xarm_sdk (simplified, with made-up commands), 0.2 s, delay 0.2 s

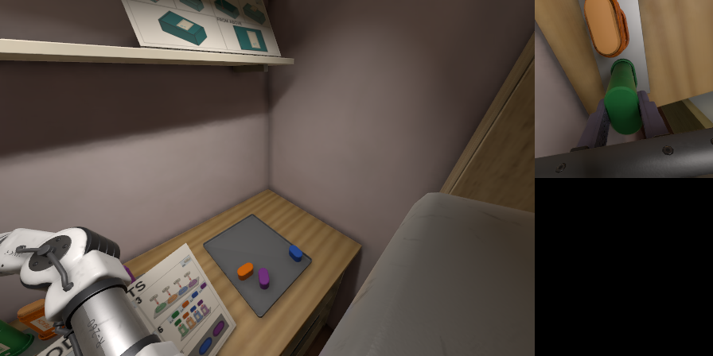R 827 321 133, 1 0 -100, -99 11 -1, 35. Base. Head -42 31. Camera 231 -63 655, 64 -58 -51, -67 -74 0
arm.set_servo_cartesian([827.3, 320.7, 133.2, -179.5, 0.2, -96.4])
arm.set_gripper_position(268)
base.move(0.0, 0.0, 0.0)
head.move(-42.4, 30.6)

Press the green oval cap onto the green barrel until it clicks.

arm.set_servo_cartesian([830.8, 321.5, 129.1, -179.6, 0.1, -96.3])
arm.set_gripper_position(191)
base.move(0.1, 0.0, 0.0)
